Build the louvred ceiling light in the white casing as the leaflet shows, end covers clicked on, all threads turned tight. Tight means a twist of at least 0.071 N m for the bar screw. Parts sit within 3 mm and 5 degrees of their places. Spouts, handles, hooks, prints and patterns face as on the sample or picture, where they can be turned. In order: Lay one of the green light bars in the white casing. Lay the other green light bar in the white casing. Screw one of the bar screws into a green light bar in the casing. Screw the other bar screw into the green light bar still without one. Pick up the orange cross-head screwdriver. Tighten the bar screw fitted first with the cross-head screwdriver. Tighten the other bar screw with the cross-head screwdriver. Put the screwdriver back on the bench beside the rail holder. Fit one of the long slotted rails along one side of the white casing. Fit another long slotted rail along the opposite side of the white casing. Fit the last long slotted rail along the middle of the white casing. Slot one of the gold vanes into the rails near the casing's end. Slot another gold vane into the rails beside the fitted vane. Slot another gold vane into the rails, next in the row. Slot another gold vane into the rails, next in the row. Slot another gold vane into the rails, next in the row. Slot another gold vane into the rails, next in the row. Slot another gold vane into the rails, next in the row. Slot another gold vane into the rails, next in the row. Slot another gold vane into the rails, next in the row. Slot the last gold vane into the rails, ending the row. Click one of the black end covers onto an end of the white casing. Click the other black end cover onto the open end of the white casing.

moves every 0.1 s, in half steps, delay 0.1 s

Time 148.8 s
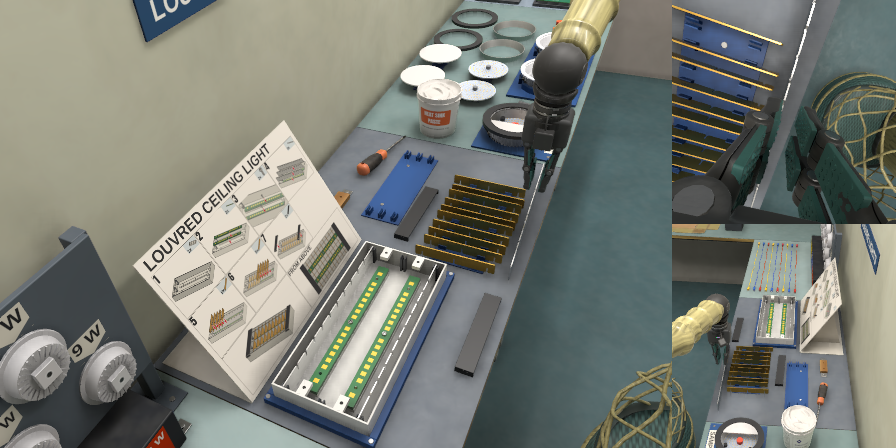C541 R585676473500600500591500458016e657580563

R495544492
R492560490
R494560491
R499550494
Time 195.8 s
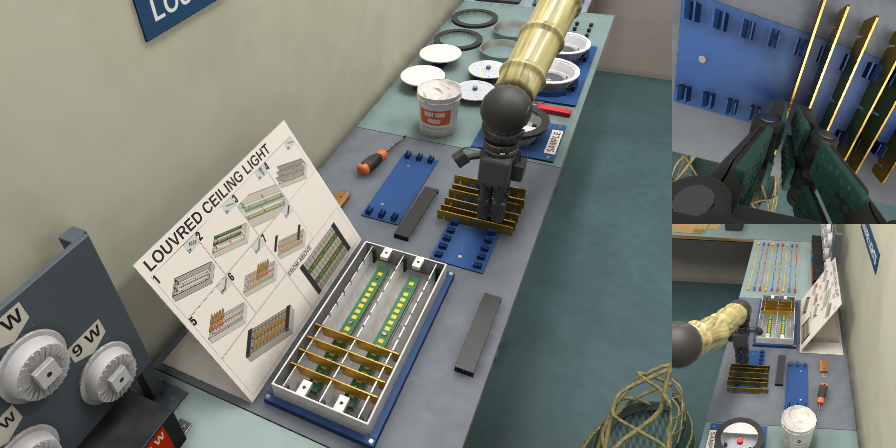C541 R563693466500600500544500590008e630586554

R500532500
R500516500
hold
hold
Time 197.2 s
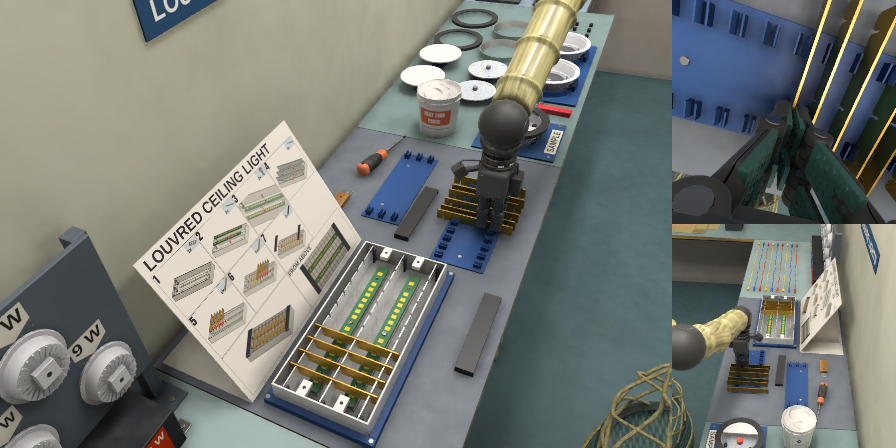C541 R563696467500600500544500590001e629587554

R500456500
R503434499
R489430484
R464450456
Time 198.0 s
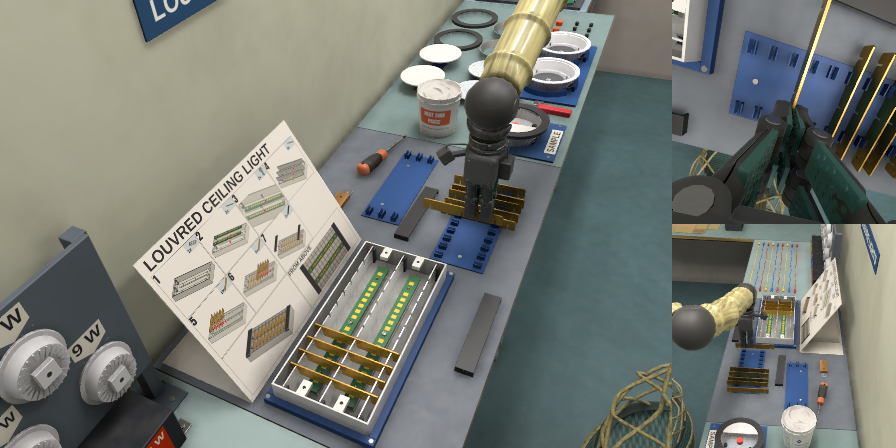C541 R550680452501600500544499590001e612579542

R429500418
R430500416
R430500416e424508429
R431500417e428512427
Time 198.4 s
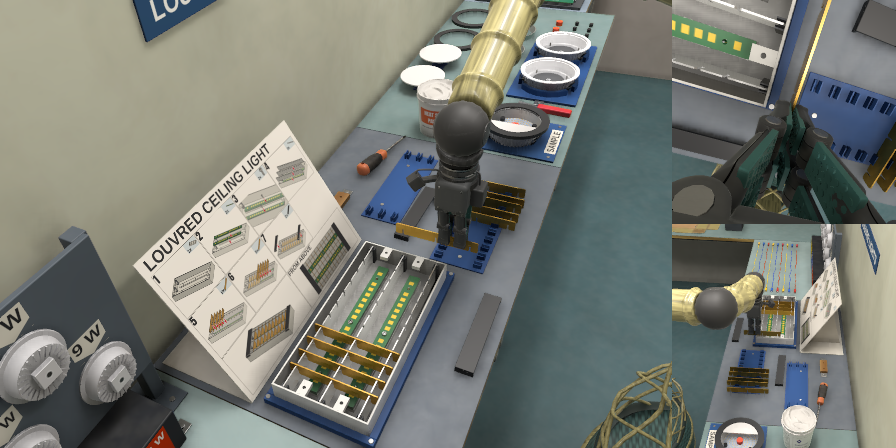C541 R535680434501600500544499590001e594579527

R431500417e432512424
R430498419
R430498419
R430500419
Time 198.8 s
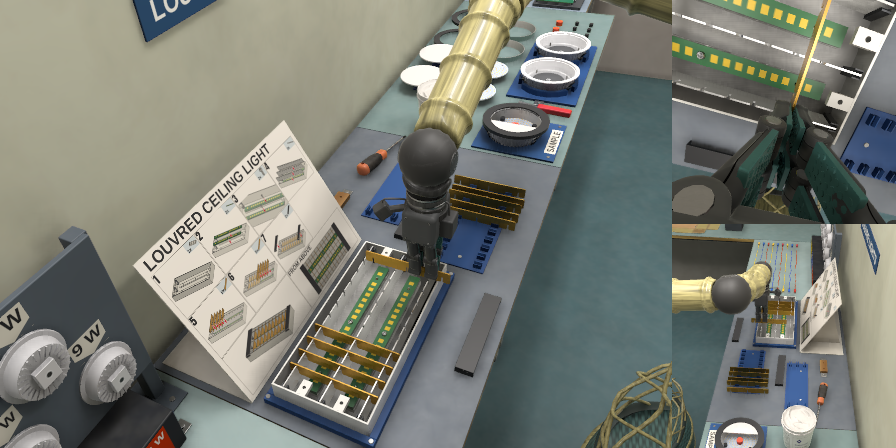C541 R520680416501600500544499590001e579581509

R431502422
R435502427499502502500
R449508442
R471520468
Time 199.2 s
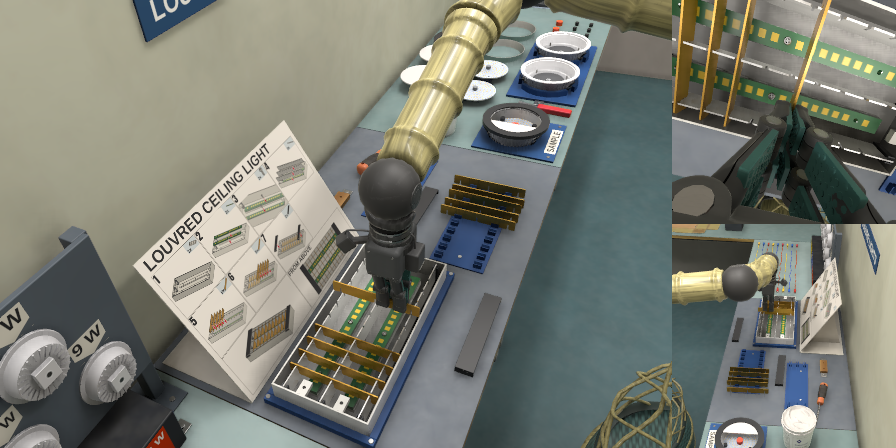C541 R505681398501600500545500589001e569585493

R489522488
hold
hold
hold
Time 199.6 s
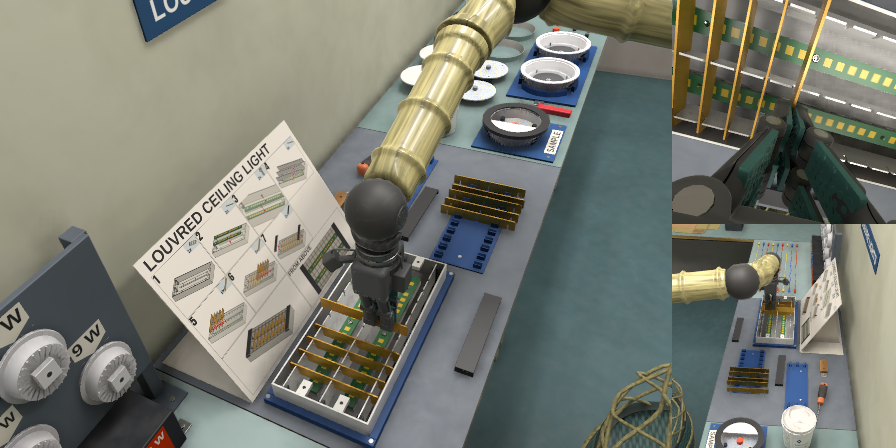C541 R503684396500600500545500589001e568587491

hold
hold
R499500502
R501500503
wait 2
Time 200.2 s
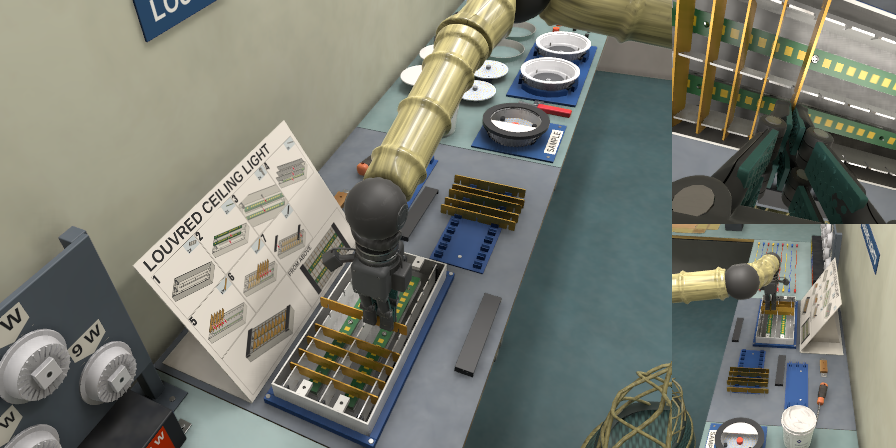C541 R503684396500600500545500589001e568587491

hold
R500512500
R500524500
R500530500
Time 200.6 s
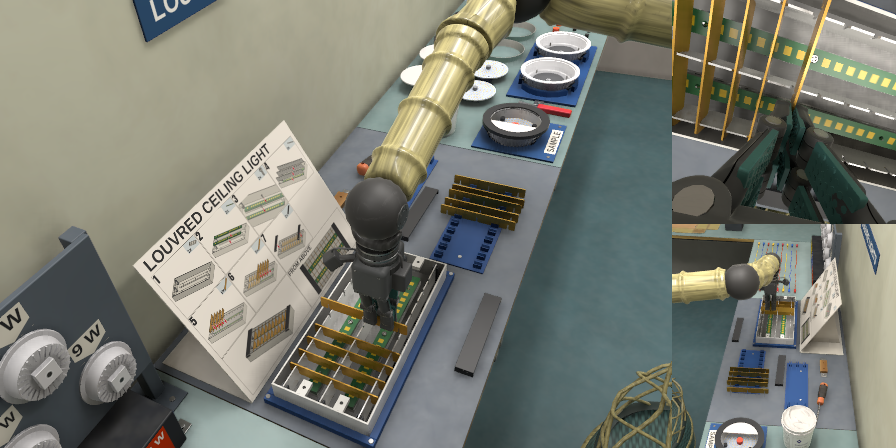C541 R503686396500600500545500589001e568588491

R500530500
R500530500
R500528500
R500528500
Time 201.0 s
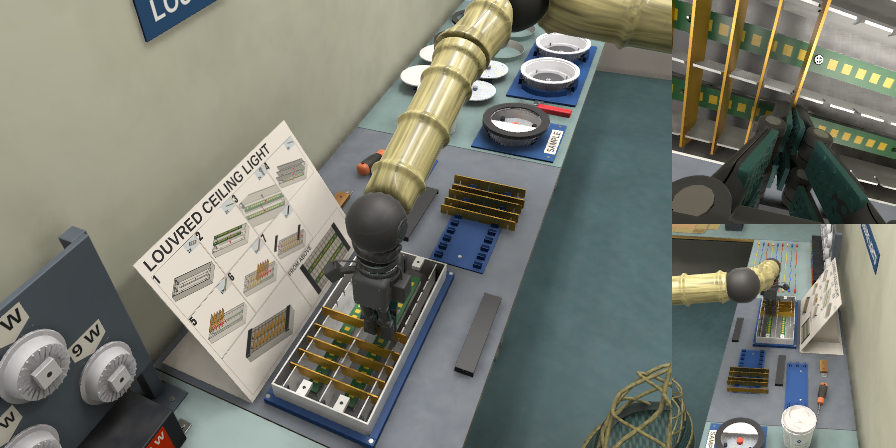C541 R503693396500600500545500589001e567591490

R500524500500500500500
R502518501
hold
hold
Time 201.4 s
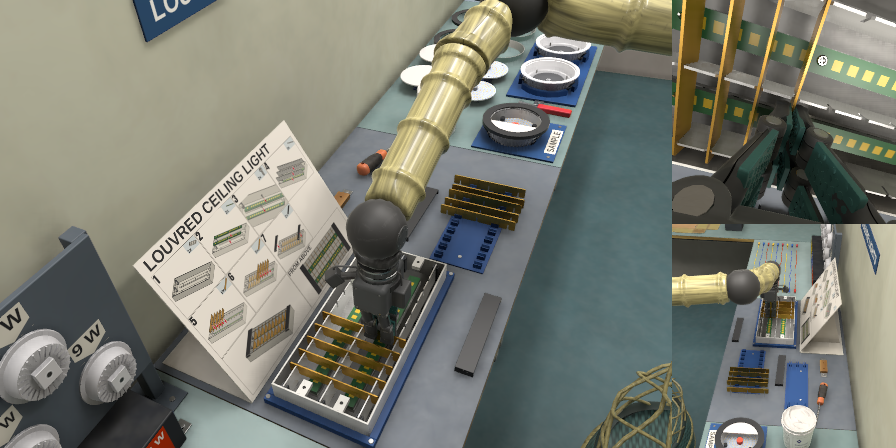C541 R503694396500600499545501589001e567592490

R500510500
R502506501502500501510
R502504501502500501503
R501502498
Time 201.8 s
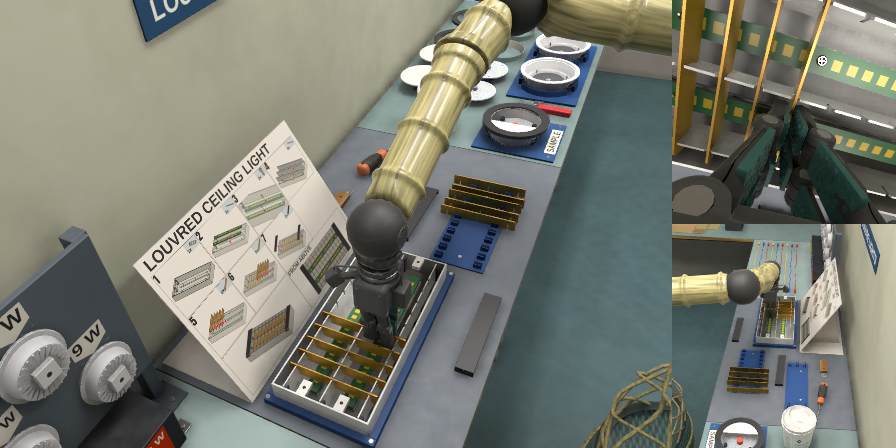C541 R503694397500600500545500589008e567592490

R501484498
R502468501
R510452511
R522446525
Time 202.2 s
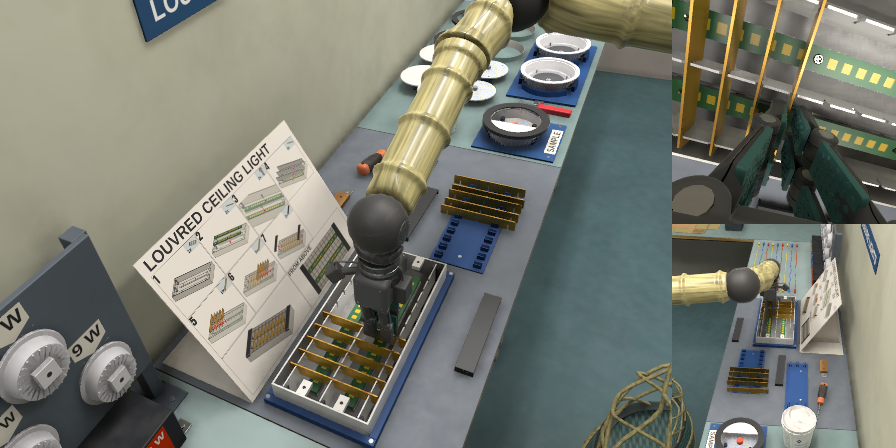C541 R505687398500600500545500589008e568588492

R542462550
R559486567
R566500579e550492583
R568502580
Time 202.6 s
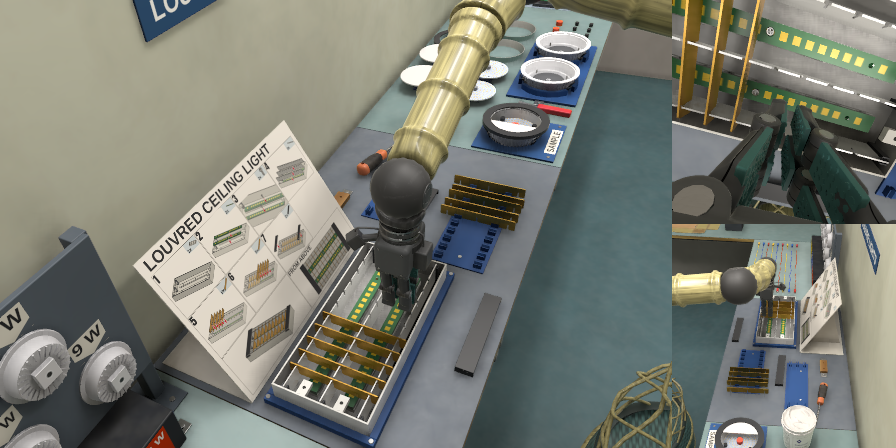C541 R515683411499600500545500589008e577583507

R566500579
R566498579
R567500582
R567502582
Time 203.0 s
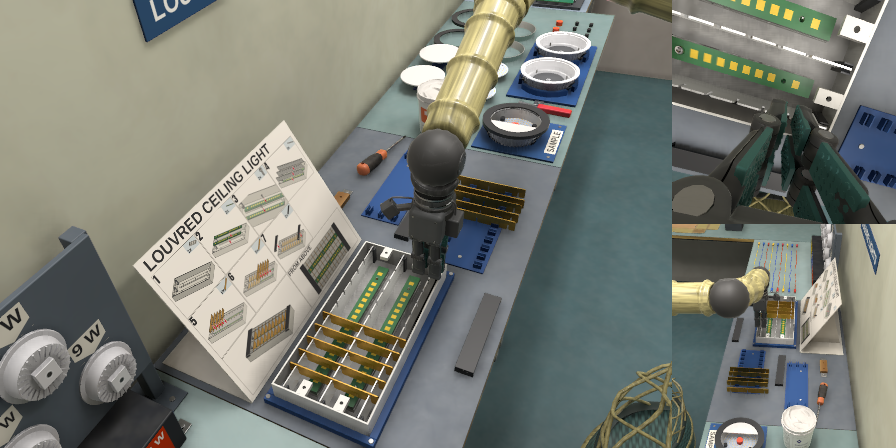C541 R530683428499600500545501589008e591580524

R566500579e572498573
R567500577e574504570
R566502579
R566502579
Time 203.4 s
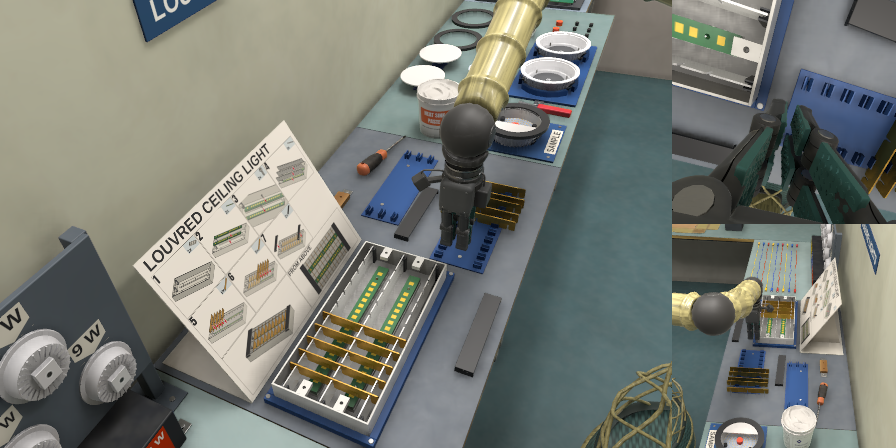C541 R545683446499600500545501589008e608580539

R566500579
R565498578
R562500574
R558500566e586512547
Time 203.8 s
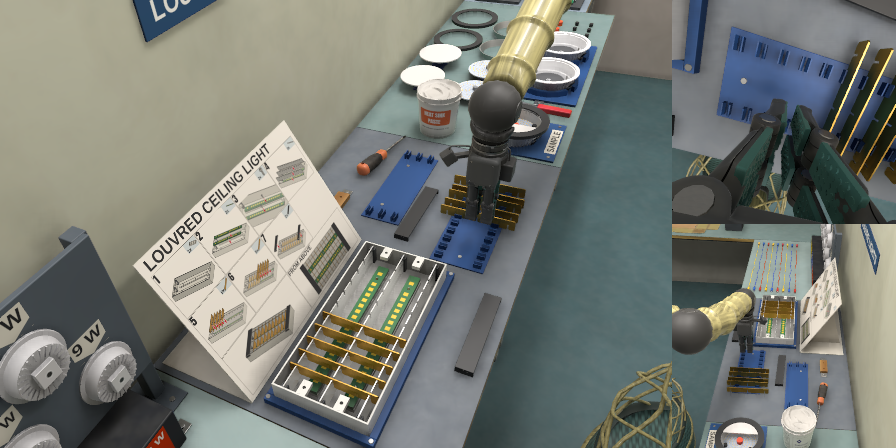C541 R559683463499600500545501589008e628580552

R542500550
R528502531
R510500514
hold
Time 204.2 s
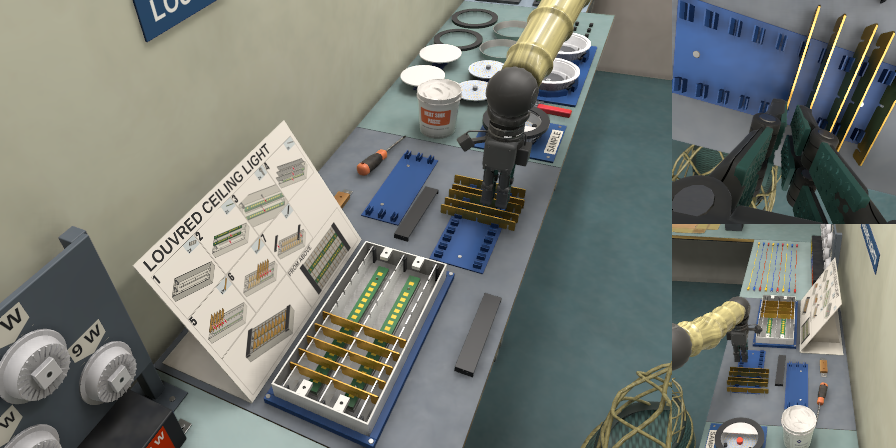C541 R566684471499600500545500589008e638582557

hold
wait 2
R501500498
R499500497
R499500497
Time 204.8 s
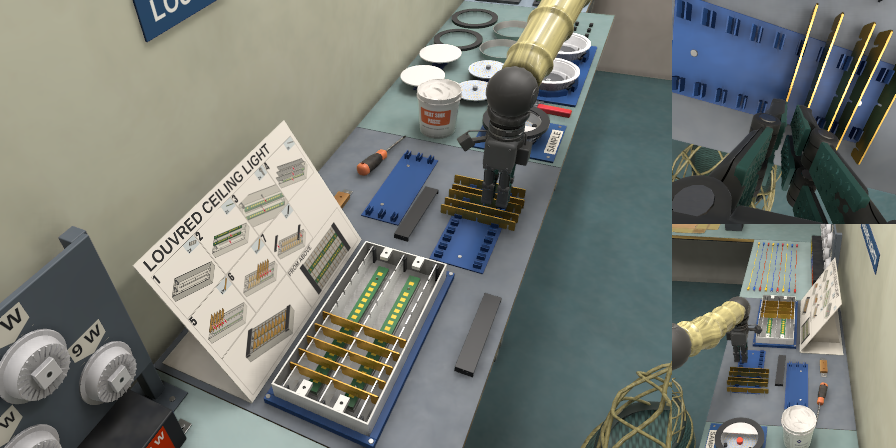C541 R565683471500600500545500589008e638582557

R499500497
hold
hold
R501514498
R501530498
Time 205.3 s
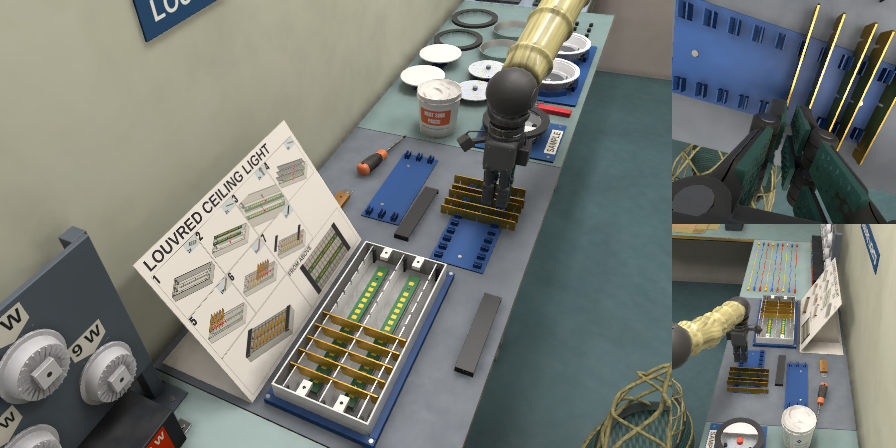C541 R565684471500600500545500589008e637582557

R500544500500502500500
R499552502
R500546500
R500532500
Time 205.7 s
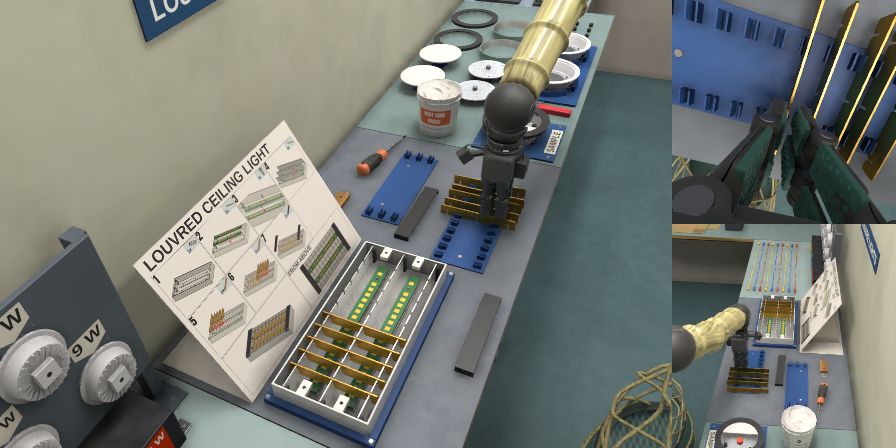C541 R566695471500600500545500589008e634586556

R500516500500500500500
hold
hold
R501500498500500500492
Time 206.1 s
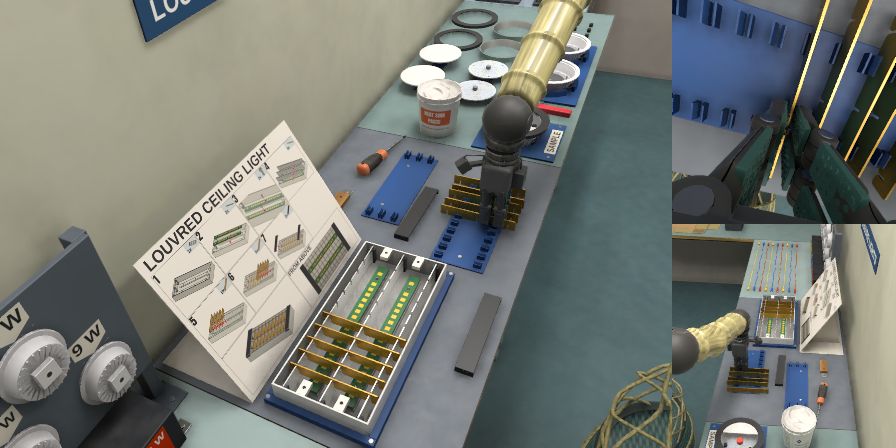C541 R566697471500600500545500589008e634587556

hold
hold
hold
R500496500
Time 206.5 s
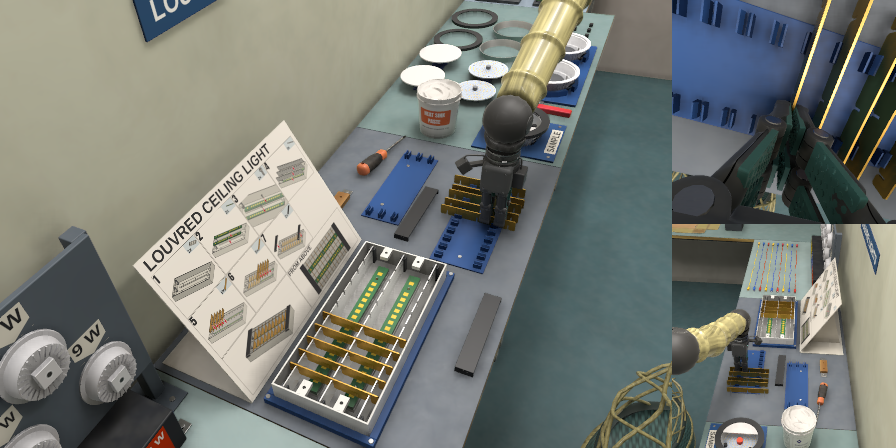C541 R566697471500600500545500589001e634587556

R500484500e506500501
R500468500
R500446500
R496428495
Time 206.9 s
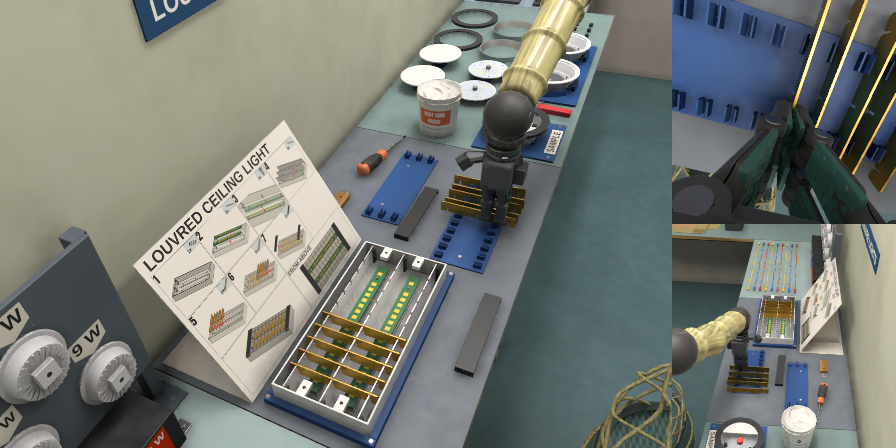C541 R566692471500600500545500589001e636585557

R479434473
R458456450
R439480431e418486458
R431492422e405496448
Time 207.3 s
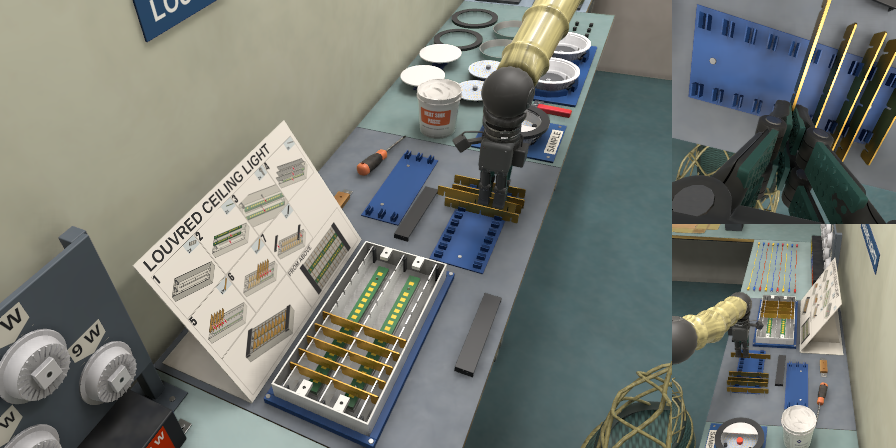C541 R557680461501600500545500589001e626579551

R430498419
R432500420
R430500419
R429500421
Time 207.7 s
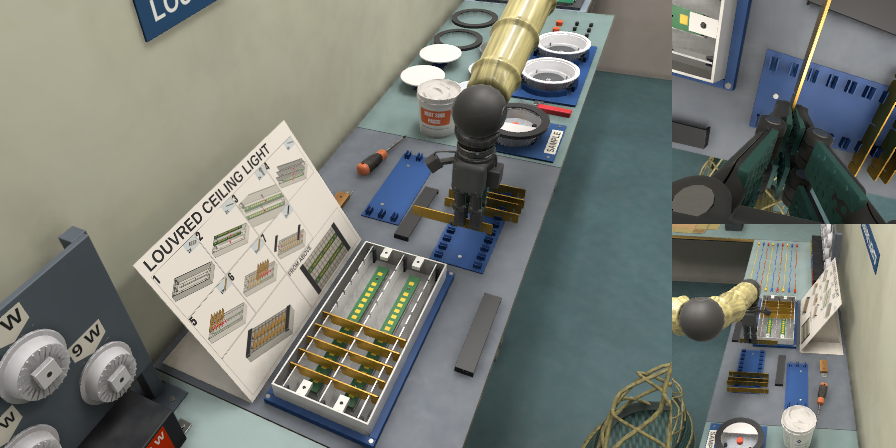C541 R542680444501600500545499589001e605577537

R430500419499498502500e424510434
R430500419
R429500421
R430498419
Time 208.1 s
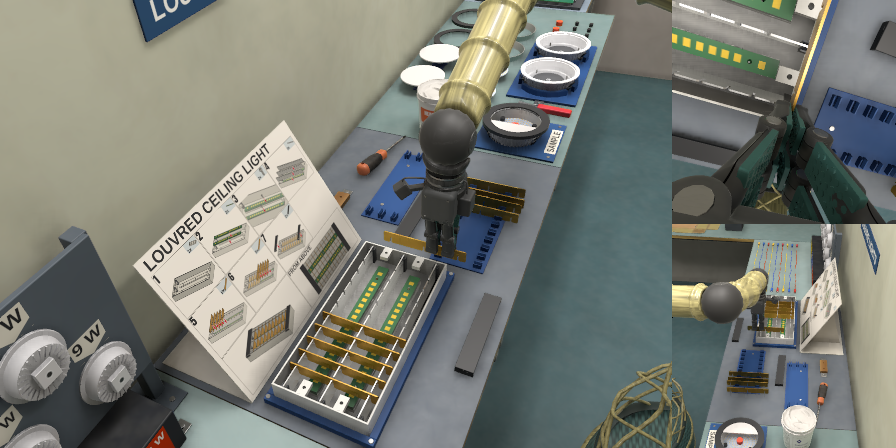C541 R527680426501600500545500589001e589579521

R430500419
R431500422
R435502427
R441506435
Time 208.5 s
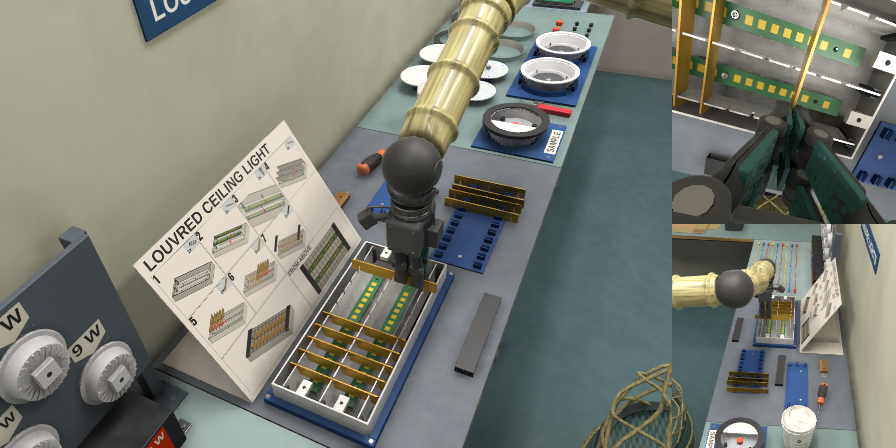C541 R514680411501600500545500589001e576581503

R461516457
R479522480
R493516496
hold
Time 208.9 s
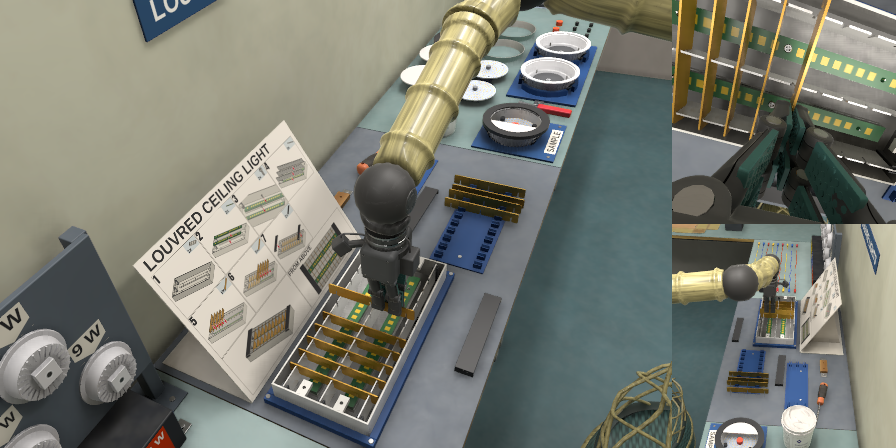C541 R506683403500600500545500589001e571585496

hold
hold
hold
R501500503
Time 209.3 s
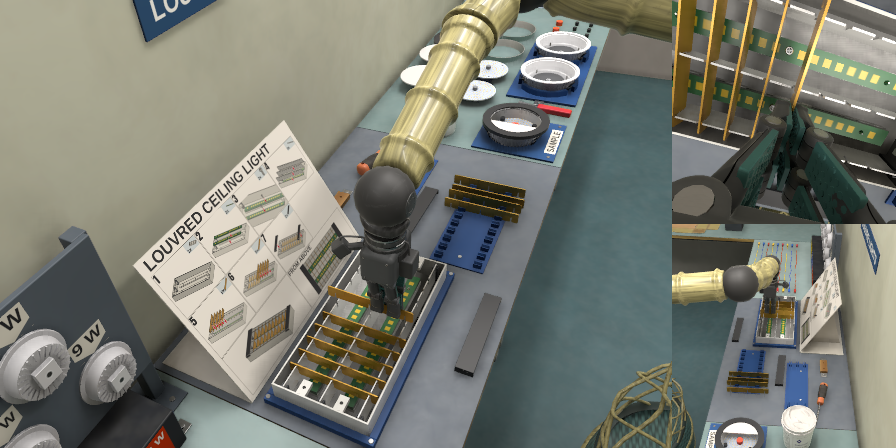C541 R506684403500600500545500589001e571585497

R501500503
R501500503
hold
hold
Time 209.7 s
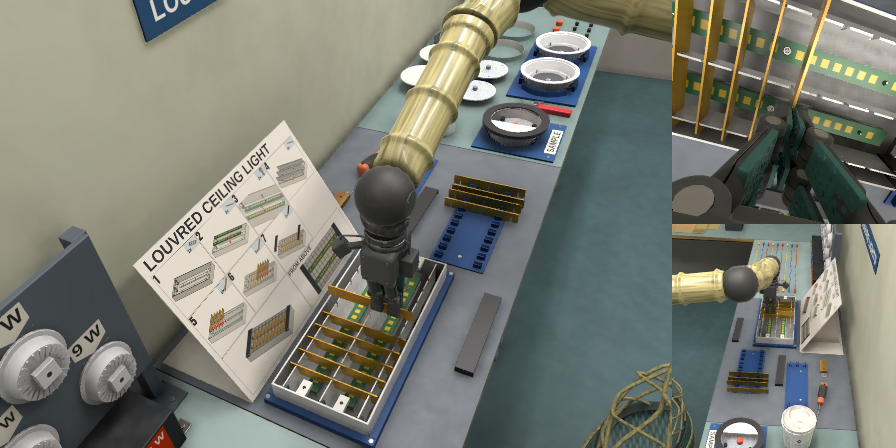C541 R506684403500600500545500589001e571585497

hold
R501510498
R501522498
R500530500
R498530499
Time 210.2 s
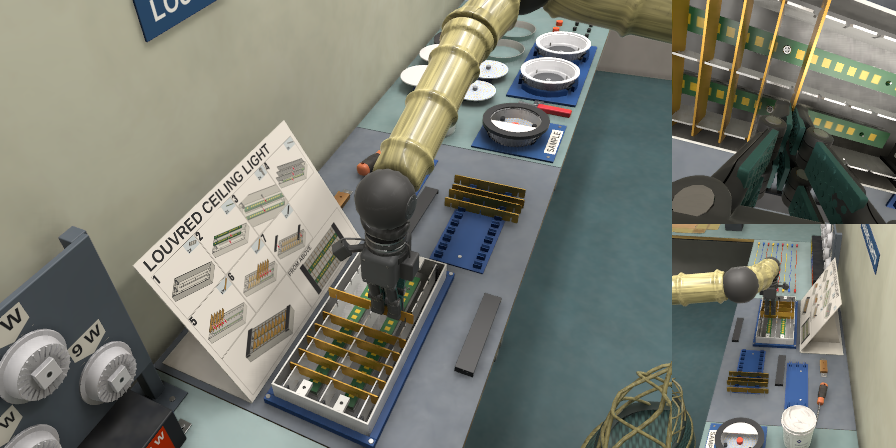C541 R507687403500600500545500589001e571587497

R501528498
R500530500
R500528500
R500526500
